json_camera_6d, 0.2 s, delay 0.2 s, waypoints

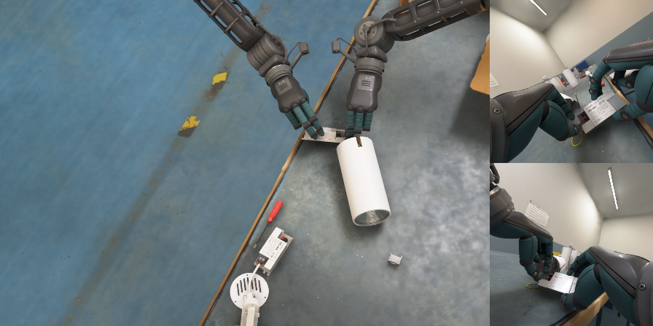R 160 -76 1547, 53 82 21, -6 29 -96, 34, tips 16 22 124, 24 71 125, 7 71 125, -10 43 56. L 237 -66 1529, -7 85 51, 20 -49 85, 4, tips 15 -34 124, 15 -61 125, 6 -44 75, -10 -40 66. Base. Camera 1352, -8 -49 -87
{"right": {"position": [0.160, -0.076, 1.547], "rotation": [0.846, -0.492, -0.206, -0.065, 0.288, -0.955], "gripper": 0.034, "thumb": [0.016, 0.022, 0.124], "index": [0.024, 0.071, 0.125], "middle": [0.007, 0.071, 0.125], "ring": [-0.010, 0.043, 0.056]}, "left": {"position": [0.237, -0.066, 1.529], "rotation": [-0.978, -0.164, 0.131, 0.196, -0.492, 0.848], "gripper": 0.004, "thumb": [0.015, -0.034, 0.124], "index": [0.015, -0.061, 0.125], "middle": [0.006, -0.044, 0.075], "ring": [-0.010, -0.040, 0.066]}, "base": [0.000, 0.000, 0.000]}

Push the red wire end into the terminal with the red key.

{"right": {"position": [0.161, -0.076, 1.547], "rotation": [0.851, -0.481, -0.209, -0.065, 0.299, -0.952], "gripper": 0.019, "thumb": [0.019, 0.050, 0.115], "index": [0.022, 0.056, 0.121], "middle": [0.006, 0.059, 0.121], "ring": [-0.010, 0.043, 0.056]}, "left": {"position": [0.237, -0.066, 1.532], "rotation": [-0.958, -0.200, 0.206, 0.277, -0.451, 0.849], "gripper": 0.003, "thumb": [0.015, -0.033, 0.124], "index": [0.016, -0.061, 0.125], "middle": [0.006, -0.044, 0.074], "ring": [-0.010, -0.040, 0.066]}, "base": [0.000, 0.000, 0.000]}
